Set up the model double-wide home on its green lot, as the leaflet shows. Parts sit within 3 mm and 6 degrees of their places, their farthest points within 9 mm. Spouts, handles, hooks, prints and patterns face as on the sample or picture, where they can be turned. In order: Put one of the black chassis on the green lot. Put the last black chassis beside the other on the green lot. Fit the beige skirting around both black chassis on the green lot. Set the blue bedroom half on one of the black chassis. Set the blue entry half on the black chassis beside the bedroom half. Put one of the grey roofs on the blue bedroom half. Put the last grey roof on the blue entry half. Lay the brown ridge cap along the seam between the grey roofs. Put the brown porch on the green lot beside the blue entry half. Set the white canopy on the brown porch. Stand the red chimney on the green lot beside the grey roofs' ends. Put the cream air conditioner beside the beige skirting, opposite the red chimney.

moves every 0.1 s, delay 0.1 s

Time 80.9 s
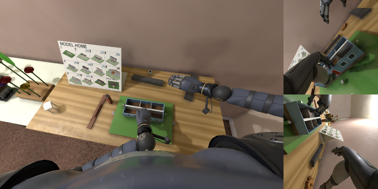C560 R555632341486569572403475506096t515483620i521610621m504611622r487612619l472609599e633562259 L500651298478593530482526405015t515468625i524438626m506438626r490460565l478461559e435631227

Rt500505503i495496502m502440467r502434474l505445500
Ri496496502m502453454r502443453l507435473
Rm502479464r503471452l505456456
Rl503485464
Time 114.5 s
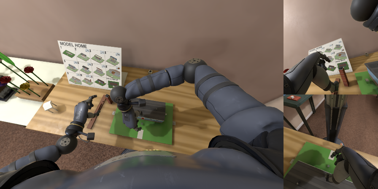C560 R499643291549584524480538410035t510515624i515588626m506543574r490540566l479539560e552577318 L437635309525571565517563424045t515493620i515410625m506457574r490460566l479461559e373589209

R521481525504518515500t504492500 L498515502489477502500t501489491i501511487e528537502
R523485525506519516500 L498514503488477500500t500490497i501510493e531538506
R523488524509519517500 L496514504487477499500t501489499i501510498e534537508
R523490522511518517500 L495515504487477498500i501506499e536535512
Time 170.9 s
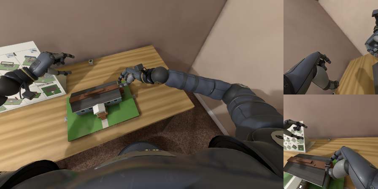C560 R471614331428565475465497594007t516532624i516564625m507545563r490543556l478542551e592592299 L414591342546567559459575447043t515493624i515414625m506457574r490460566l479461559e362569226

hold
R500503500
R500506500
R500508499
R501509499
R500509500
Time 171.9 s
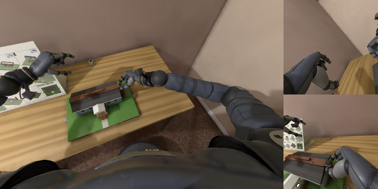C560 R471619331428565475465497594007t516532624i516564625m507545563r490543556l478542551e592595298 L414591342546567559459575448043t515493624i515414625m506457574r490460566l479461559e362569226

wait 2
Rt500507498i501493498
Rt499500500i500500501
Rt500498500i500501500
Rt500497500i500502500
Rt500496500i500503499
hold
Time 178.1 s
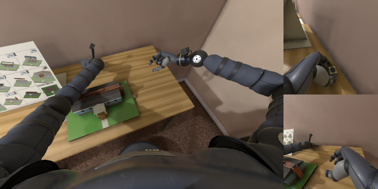C560 R514607354427566483463483591017t515524624i515569626m507543575r490540566l479539560e618572288 L405639399491564577599500512017t515475624i515431625m507457575r490460567l479461560e416597289

Lt500496500i500505500
Lt500495500i500505500
Lt500498499i500502499
Lt500493498i501507498m500500498r500500498l500500498
Lt501487496i502512496m500500497r500500497l501500497
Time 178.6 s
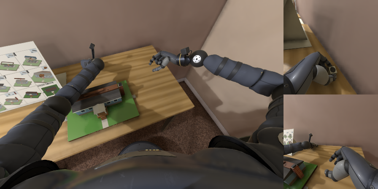C560 R514607354427566483463483591017t515524624i515569626m507543575r490540566l479539560e618572288 L405639399491564577599500512012t515472625i515434626m507457575r490460567l479461560e416597289

Lt501486496i502514496m500500497r500500497
Lt501486496m500500497r500500497l501499497
Lm500500497r500500497
Lm500500497r500500497l500500498
Lm500500497r500500497l500500498
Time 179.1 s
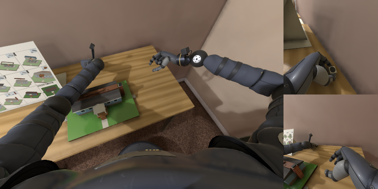C560 R514607354427566483463483591017t515524624i515569626m507543575r490540566l479539560e618572288 L405639399491564577599500512010t515471624i515435625m507456570r490460562l479460555e416597289

hold
L500499500m500500497r500499497l500499498
L500494500
L500488500m500500497r500499498l500499498e494495501
L500485500
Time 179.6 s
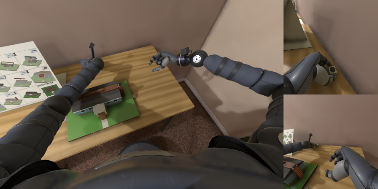C560 R514607354427566483463483591017t515524624i515569626m507543575r490540566l479539560e618572288 L405638399491564576599500512010t515471624i515435625m507456566r490459558l479459553e415597288

L500486500m500499498r499499498
L500491500
hold
hold
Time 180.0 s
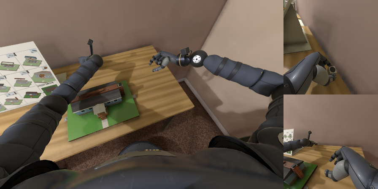C560 R514607354427566483463483591017t515524624i515569626m507543575r490540566l479539560e618572288 L405633399491564577599500512011t515471624i515435625m507455563r490458556l478459551e413595289

hold
L499497494500503500500
L498492486499507500500
L494486472499510499500
L492482460499512499500e450502460
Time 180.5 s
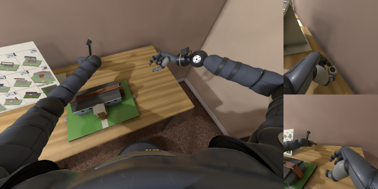C560 R514607354427566483463483591017t515524624i515569626m507543575r490540566l479539560e618572287 L405631396495564576600500507011t515471624i515435625m507455563r490458556l478459551e408596285

L491481453498513499500e447495455
L491481451498514499500e450489453
L491481451498514498500e454483451
L492481451497515498500e457476450
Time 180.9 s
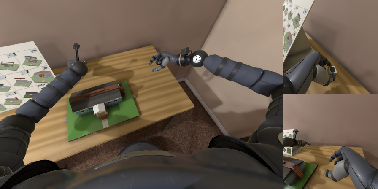C560 R514607354427566483463483591017t515524624i515569626m507543575r490540566l479539560e618572288 L402623377510566574599499488011t515471624i515435625m507455563r490458556l478459551e386595266

R500500500 L491482450497517498500e458466448
L490483450498518498500
L489485451499519497500
L489487452499522497500
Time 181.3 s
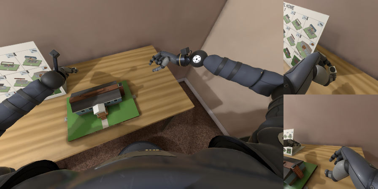C560 R514607354427566483463483591017t515524624i515569626m507543575r490540566l479539560e618572288 L399616354529568567593495464011t515471624i515435625m507455563r490458556l478459551e368581243

L489490454500525497500
L490494457501526497500
L491500461502527498500
L492506465504526499500
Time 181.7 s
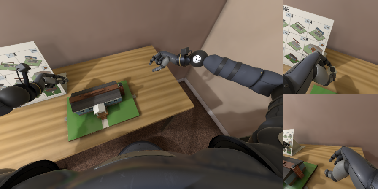C560 R514607354427566483463483591017t515524624i515569626m507543575r490540566l479539560e618572288 L395612334553567552575492434011t515471624i515435625m507455563r490458556l478459551e360552222

L496513470504522499500
L501519474503518499500
L506523476503515500500e500509494
L512529476503512501500e499509500
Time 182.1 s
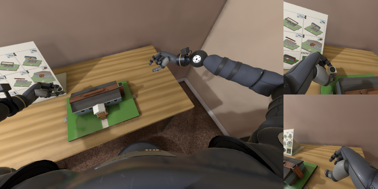C560 R514607354427566483463483591017t515524624i515569626m507543575r490540566l479539560e618572288 L394616320569564535548496413011t515471624i515435625m507455563r490458556l478459551e361544215

L515533479502508501500
L514527486501505501500
L510517492
L505508496
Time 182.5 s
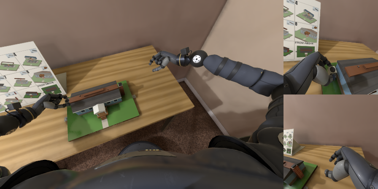C560 R514607354427566483463483591017t515524624i515569626m507543575r490540566l479539560e618572288 L400629311573563528536499407011t515471624i515435625m507455563r490458556l478459551e360548216

hold
hold
L500500500
hold
hold
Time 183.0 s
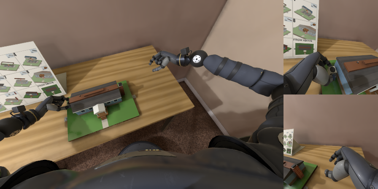C560 R514607354427566483463483591017t515524624i515569626m507543575r490540566l479539560e618572288 L401631310572563527536499407011t515471624i515435625m507455563r490458556l478459551e360549217

hold
L502503500
L503506501500500499500
L502508501
L500509500
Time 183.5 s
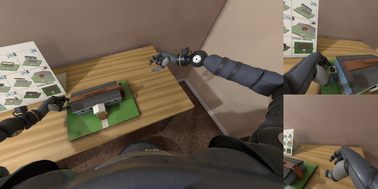C560 R514607354427566483463483591017t515524624i515569626m507543575r490540566l479539560e618572288 L402633310573563527536499407011t515471624i515435625m507455563r490458556l478459551e360550218

L500508500
L500506500
L500504499
hold
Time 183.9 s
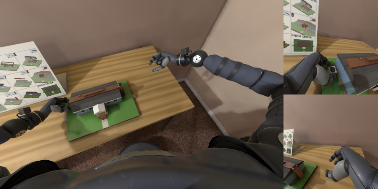C560 R514607354427566483463483591017t515524624i515569626m507543575r490540566l479539560e618572288 L402636310573563527536499407011t515471624i515435625m507455563r490458556l478459551e360552220

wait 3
Lt501494498i501507498r500499500
Lt499500500i500501500r500500499
L500501500t500501500i500499500r500501500
Lt500503500i500497500r500501500
Lt500504500i500496500
Lr500499500
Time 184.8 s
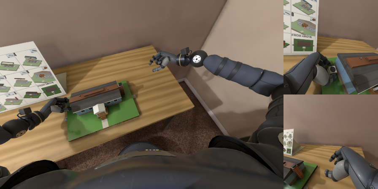C560 R514607354427566483463483591017t515524624i515569626m507543575r490540566l479539560e618572288 L402636310573563527536499407014t515473624i515432625m507455563r490459556l478459551e360552220

Lt500503500m500501504r500500503l500501502
Li500499500m500501507r500501504l500502505
Lt500502500m500501507r500501507
Lm499500506
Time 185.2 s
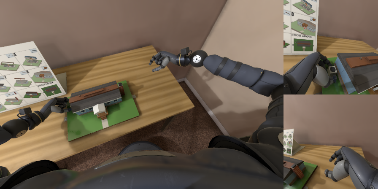C560 R514607354427566483463483591017t515524624i515569626m507543575r490540566l479539560e618572288 L402636310573563527536499407019t515477624i515429625m507456568r490460560l478461555e360552220

Lm499500504r500500504l501500502
Ll501500502
Lm500500502r500500502
L500496500l500500502
L500489500
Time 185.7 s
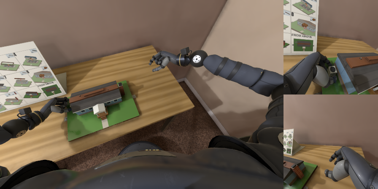C560 R514607354427566483463483591017t515524624i515569626m507543575r490540566l479539560e618572288 L402636310573563527536499407020t515477624i515429625m506457573r490460565l479461558e360552220

L498482496500501500500
L496475488502504501500
L495471481504508502500
L496470474507513502500
